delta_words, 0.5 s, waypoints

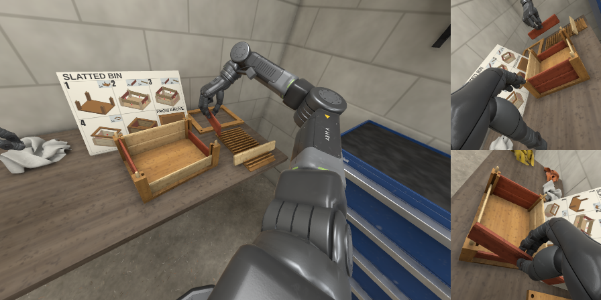R -19 283 529, 0 100 -5, -92 -2 -39, 4, tips 15 38 124, 23 56 125, 6 56 125, -10 43 56, -22 42 51. L -423 262 188, 20 94 29, -53 35 -77, 96, tips 15 12 123, 21 -106 124, 4 -106 125, -13 -107 122, -28 -104 102. Base. Head -54 36. Camera 475, 9 65 75, 99 -13 0

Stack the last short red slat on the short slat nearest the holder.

R left 41 down 13 near 4 ccw 17 tipleft 1 close 4t502522491i498488495m500491496r500500500l500500500 L right 0 B500500500 E501500
